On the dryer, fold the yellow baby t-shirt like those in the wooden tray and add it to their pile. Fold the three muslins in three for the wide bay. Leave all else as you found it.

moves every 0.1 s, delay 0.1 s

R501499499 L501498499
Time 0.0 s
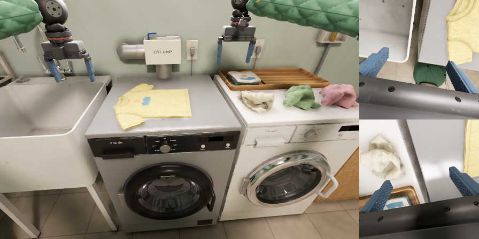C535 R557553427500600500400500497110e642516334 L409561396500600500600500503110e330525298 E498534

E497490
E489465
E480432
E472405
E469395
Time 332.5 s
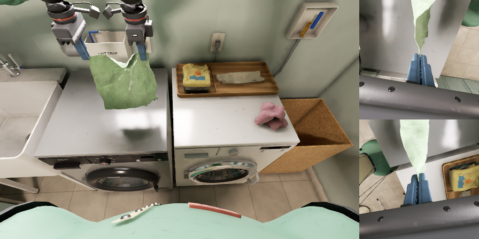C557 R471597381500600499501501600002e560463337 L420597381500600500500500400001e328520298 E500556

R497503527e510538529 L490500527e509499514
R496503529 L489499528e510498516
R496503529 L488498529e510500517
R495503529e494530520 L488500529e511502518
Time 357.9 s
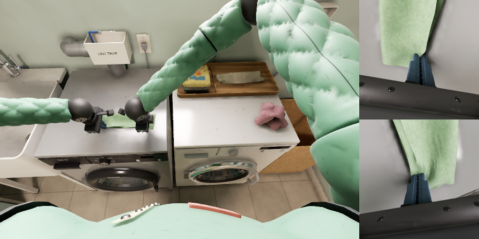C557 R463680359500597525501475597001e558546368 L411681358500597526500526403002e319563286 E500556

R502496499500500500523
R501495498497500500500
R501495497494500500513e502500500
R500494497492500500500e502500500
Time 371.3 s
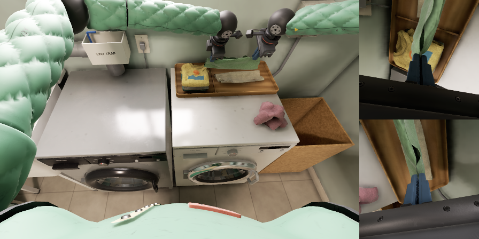C557 R598633429498594534496466594002e667531314 L546634426497594534505534406002e429553368 E500556

R526504517 L526504516500499499500e542513502
R522506516 L521506516
R517507517 L516507517
R513510518 L514511517
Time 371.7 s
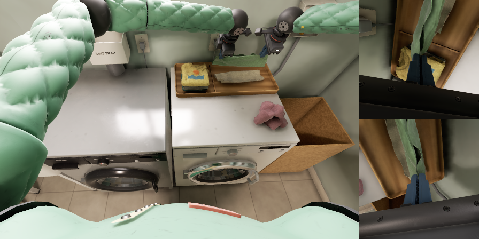C557 R608636436498594534494466594002e666534315 L556637433497594533506534406002e441556368 E500556

R512516518 L513516518
R511518518 L511518519501500500500
R510520517e483516522 L509519517
R508518515 L507518515
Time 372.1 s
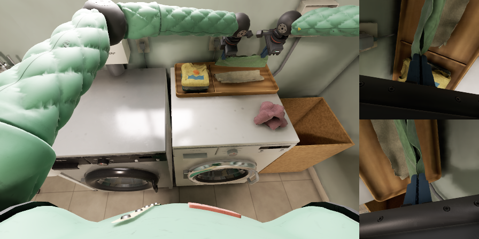C557 R613645444498594534495466594002e663538320 L561645441497594533506534406002e451563367 E500556

R505513510 L505513510
R503508505 L502509506
R500502502 L501502502
hold
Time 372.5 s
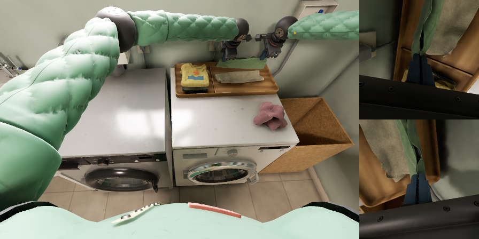C557 R615650447498594534494466594002e661541322 L563650445497594534506534406002e455566366 E500556

R499497499
hold
hold
hold
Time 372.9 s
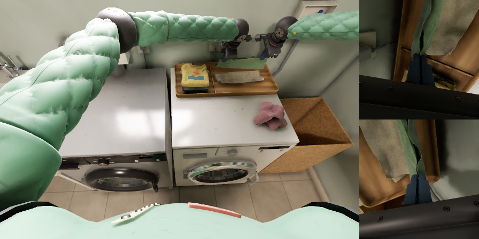C557 R615650448498594534494466594002e661541323 L563651445498594534506534406002e455566366 E500556

R498498499 L498498499
R497497498
R497497498
hold
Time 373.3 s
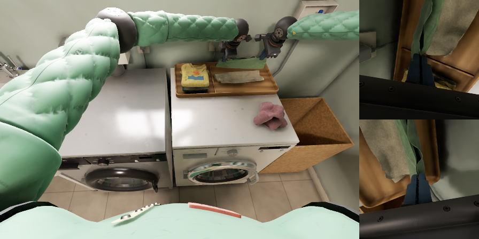C557 R614650448498594534494466594002e661541323 L563651445498594534506534406002e455566366 E500556

hold
L499498499
R499499499
R499502499501499500500 L499502499501499500500
R499506498 L499506498
R499512498501499500500 L499513497502499500500
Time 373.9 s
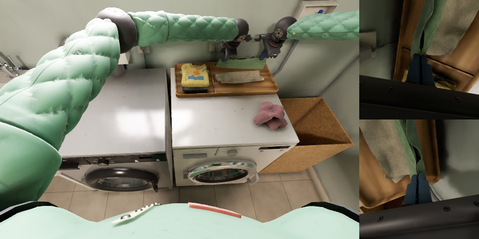C557 R614651448498594535494465594002e661542323 L563652445497594535507535406002e455567366 E500556

R499516498502499500500 L499516496e515514496
R499518497 L499518495502499500500
R500516496502499500500 L499516496502499500500
R500514496503500500500 L500515494503500500500
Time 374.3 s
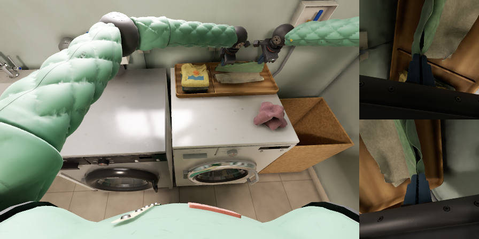C557 R615659447497593536493464593002e660546323 L563659444497593537508537407002e456571365 E500556

R500512494505500500500 L500511494504500500500
R499510492505500501500e499518500 L500510492505500500500
R500509491505500501500e503522497 L500509491505500500500e511512497
R501509491505500500500e503521497 L500509491505500501500e511510496
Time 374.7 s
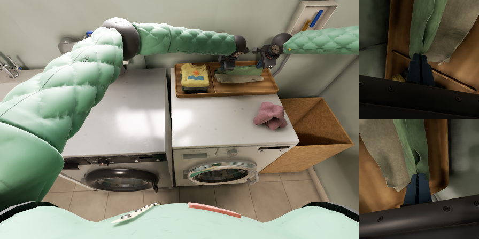C557 R615664446497591541493459591002e662548322 L563664442497591541508541409002e456572365 E500556

R500509490505500500500 L500509491505500501500e510509496
R499509489504500500500 L500510490505500500500e510511497
R500508489504500500500 L499509489504500500500
R499508487504500500500 L499509488503500500500
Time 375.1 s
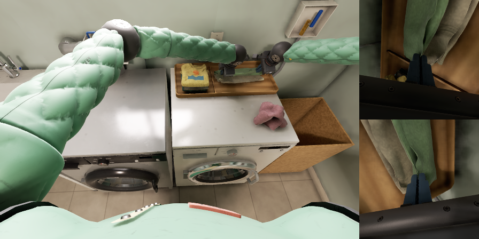C557 R615669442496588548493452588002e666554317 L563669438496588548507548413002e456574365 E500556

R499509486504500501500 L499509487503500501500
R500509487503500501500 L500508487504500501500
R501508488504500500500 L500506488504500500500
R499504491504500500500 L500504492504500500500
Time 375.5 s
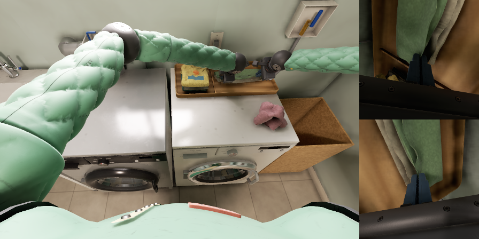C557 R616673437496585552494448585002e669557313 L564673433495585553507553415002e456576365 E500556

R498502493503500500500 L499502494503500500500
R499499497502500500500 L499501496502500500500
hold
R499499498
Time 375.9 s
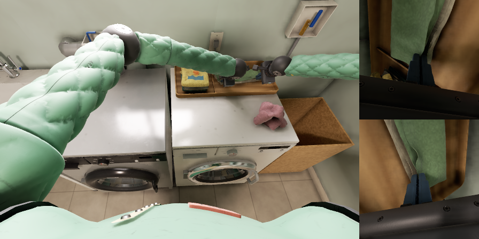C557 R615674436496583556494444583002e670559311 L564675432495583556507556417002e455577365 E500556

hold
hold
hold
R499496497 L499496497
R499495496 L499494496
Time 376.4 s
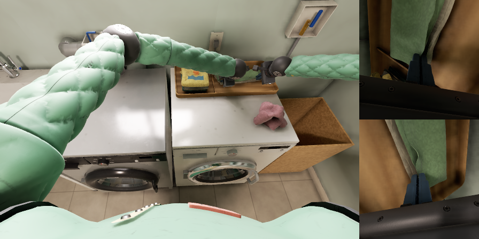C557 R616674435496583556494444583002e670559311 L564675432495583555507556417002e455576365 E500556

R499495496 L499494496
R498496496500500500515 L499496496500500500515
R498496497 L499497497
R499496498 L499496498
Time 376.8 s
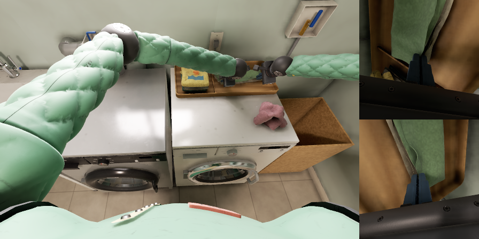C557 R616673434496583556494444583015e671558310 L564674431495583555507556417011e455576365 E500556

L499496499
R499497498
R499497497 L499497497
R499496495500500500503 L499496495500500500503
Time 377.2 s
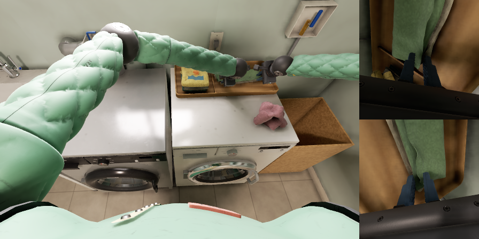C557 R616672434496583555494444583017e671558309 L564673430495583555507556417017e455575365 E500556

R500495492 L500495492
R500493489 L500494490e508500499
R500492487 L500492488
R499491487500500500505 L500490487500500500505
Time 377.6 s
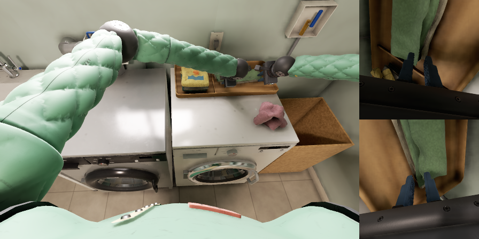C557 R616671430495583556494444583020e674557306 L564671427495583555507556417020e454573365 E500556

R500487486e501495499 L500487486
R500480485500500500503 L501481485500500500503
R501472482 L501472483
R500467481500500500504 L501467481500500500504
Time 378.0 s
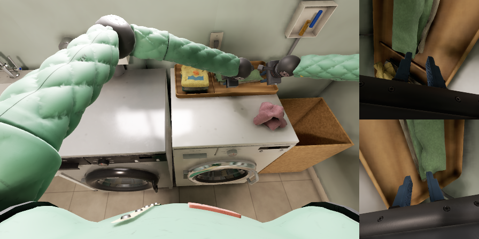C557 R616664425495583556494444583028e677554300 L565664421495583555507556417028e452569366 E500556

R500464480 L501463480e499485502
R500466482500500500503 L500466482500500500503e502484502
R500474486 L500473487
R500481491 L500481491
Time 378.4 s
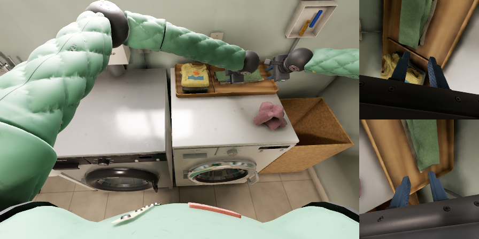C557 R617651419496583556494444583035e682551293 L565652415495583556507556417035e450562368 E500556

R499491496e498496505 L499491496
L499496498
R498498499
hold
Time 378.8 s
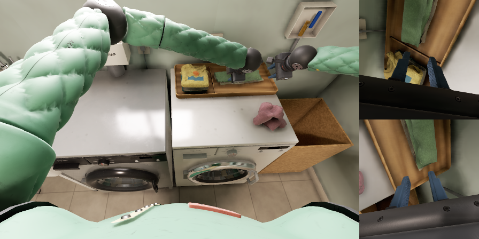C557 R617649418495583556494444583035e683549291 L565650414495583555507556417035e449560368 E500556

R499497498
hold
L499498498
R499497498 L499498498
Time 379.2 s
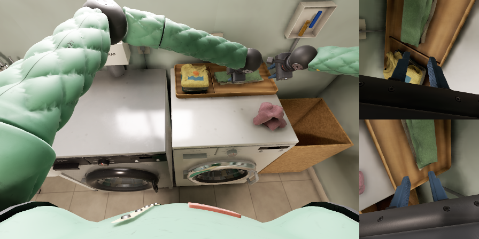C557 R617649417495583556494444583035e683549290 L565649413495583555507556417035e449560368 E500556

hold
R499498499
hold
hold
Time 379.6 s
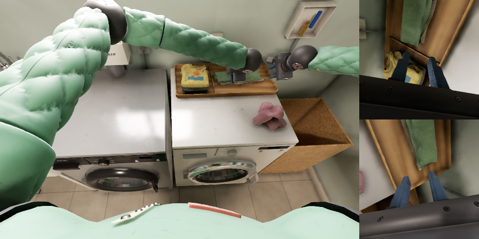C557 R617649417495583556494444583035e683549290 L565649413495583555507556417035e449560368 E500556

R500498498497499500500
R500497497495498501500
R502495498494497501500
R504494498493497501500 L499498498500499500504
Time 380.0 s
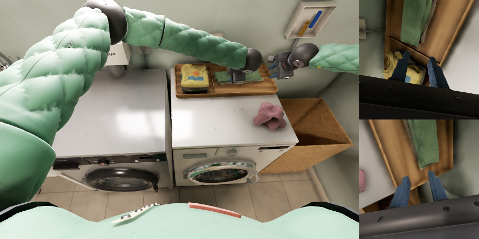C557 R617649417494585552493448585035e683548290 L565649413495583555507556417035e449560368 E500556

R505492498493497502500 L501497494497498499500
R506491498494497502500 L503495489493497498507
R508490498494497502500 L505493483491497498500
R509489498494498501500 L507491477491497498504
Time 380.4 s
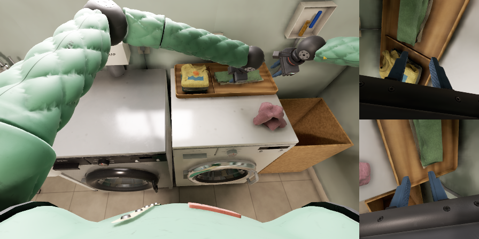C557 R621646416489590542490457590035e683546290 L567648409495587548511549413042e449561368 E500556

R510487499494498501500 L510490472491497498500
R511487499493497502503 L511490470491497498504
R512487499493497502500 L512492471491496498500e514508498
R513487498494497501500 L513494472491496498500e515509498
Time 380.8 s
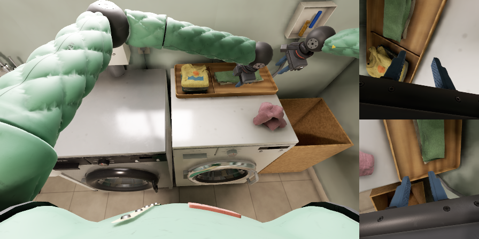C557 R626641417485593533487465593038e683544290 L571645398495593536516537408050e451563368 E500556

R513486498494498501500e496496508 L513497474492497499500e518509498
R513485499493498501500 L514500474493498499504
R512484500493497502500 L515501475494498498500
R512486499494497502500 L517504474493498498503
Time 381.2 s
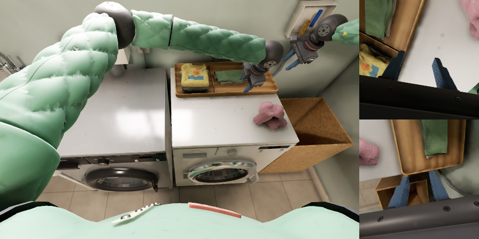C557 R631636417483595525485473595038e683542289 L577644389496596528520528406054e454563367 E500556

R512487498494498501500 L518505475493497499500
R512487498494498501500 L520506474494497499500
R511487498493497501500 L520507474494498499500
R511488498493497501500 L519508475494498498504e524517493
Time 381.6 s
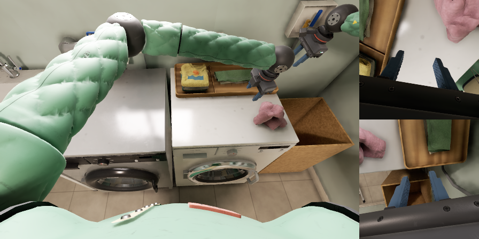C557 R637630416479597514482482597038e682541290 L586647378497598517524517405057e462570365 E500556

R509488499493497501500 L519508476494498498500e523515493
R507490498494498502500 L517509478494497498500
R505492498494498502500 L515510481494497499500
R505492497494497501500 L512510483493498499505
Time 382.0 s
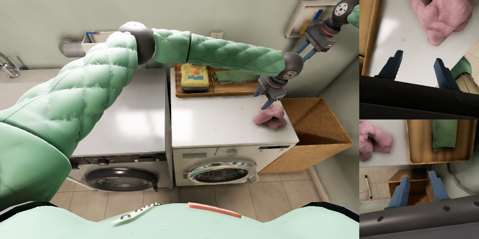C557 R640627416476597504478490597038e681540293 L593651369498600508528508404061e469576363 E500556

R503494497493497501500 L509511487494498498500
R501495497494498501500 L506511491494498498500
R499496498496499501500 L504514494
L502517496
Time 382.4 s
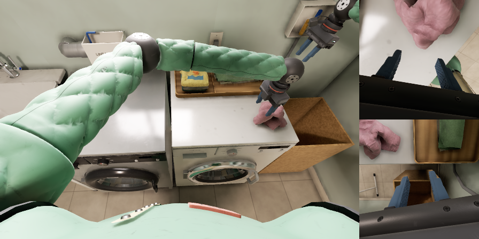C557 R642625416474597496475498597038e679539296 L597657365500600500530500405066e471582361 E500556

L501521497
L500525497e510517492
L499528497e511516492
L499529498e511517492
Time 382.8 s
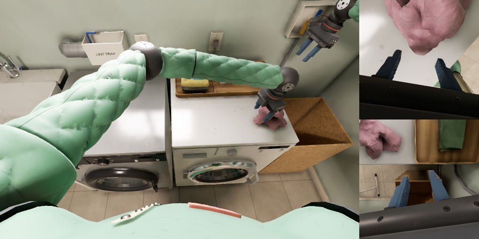C557 R642626416474596495475498597038e679540296 L597668364500600500530500405066e473588359 E500556

L500526498e511518491
R499498499 L500523499e511515492
L500516498e510512493
L499511498
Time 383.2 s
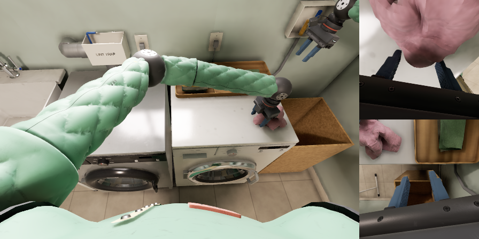C557 R642626416474596495475498597038e679539296 L597678364500600500530500405066e474592357 E500556

L499503499
hold
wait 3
R499499499 L499499500
hold
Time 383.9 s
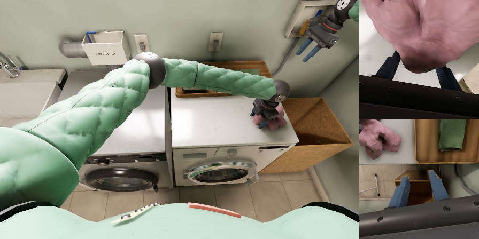C557 R642626416474596495475498597038e679539296 L597680364500600500530500405066e474594356 E500556

hold
hold
L499498499500500500482
hold
hold
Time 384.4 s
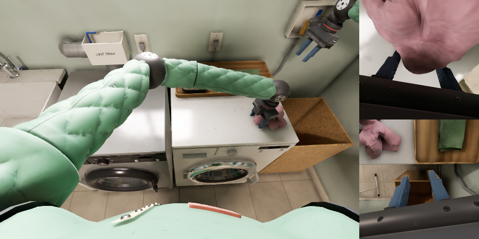C557 R642626416474596495475498597038e679540296 L597680364500600500530500405052e474594356 E500556

hold
L499498499500500500484
hold
hold
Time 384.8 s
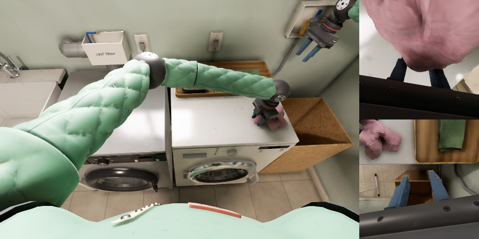C557 R642626416474596495475498597038e679540296 L597680364500600500530500405032e474594356 E500556

hold
L499499499500500500490
L499499499500500500490
L499498498500500500495
